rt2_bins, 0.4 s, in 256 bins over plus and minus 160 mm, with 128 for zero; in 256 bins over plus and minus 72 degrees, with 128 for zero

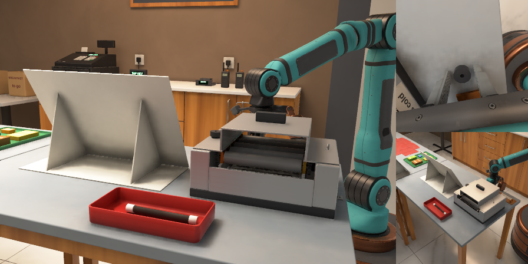R 592 -128 -2, -1 0 -100, -90 -44 1, 42. Camera 1440 533 296, -65 -73 -21, -75 67 3

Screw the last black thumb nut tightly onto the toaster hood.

0 128 128 128 128 127 129 249
